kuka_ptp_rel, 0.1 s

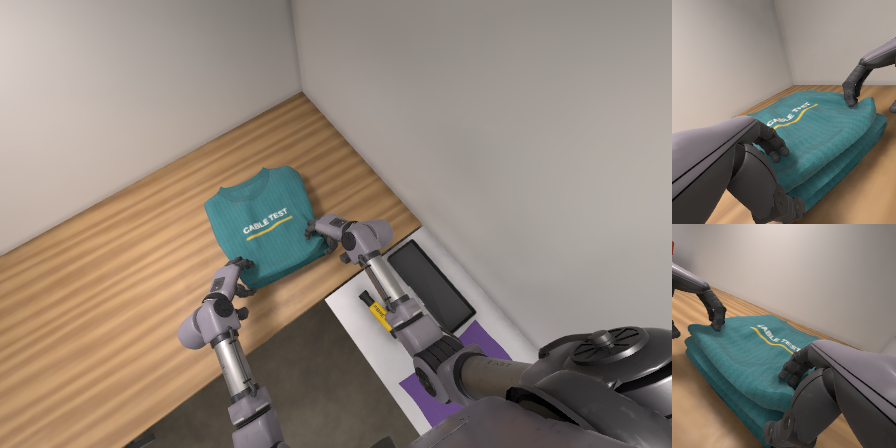R joints -1 -7 89 29 -53 -25, 468 -111 890, 2 36 -93, 95 29 13, 55, tips 15 12 124, 24 82 125, 5 82 125, -14 82 122, -35 82 109. L joints -1 -7 89 28 -53 -25, 469 110 889, 2 -36 -93, -95 29 -13, 55, tips 15 -12 125, 24 -81 125, 5 -82 125, -14 -81 121, -35 -82 109. Torso joints 648. Base. Camera 209 -27 1736, 32 -18 -93, -49 -87 0

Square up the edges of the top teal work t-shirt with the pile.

R: PTP_REL {A1 0.01, A2 0.03, A3 0.15, A4 -0.09, A5 -0.52, A6 0.31}
R: GRIP(55.4)
L: PTP_REL {A1 -0.03, A2 -0.12, A3 0.20, A4 -0.57, A5 -0.46, A6 0.39}
L: GRIP(54.5)
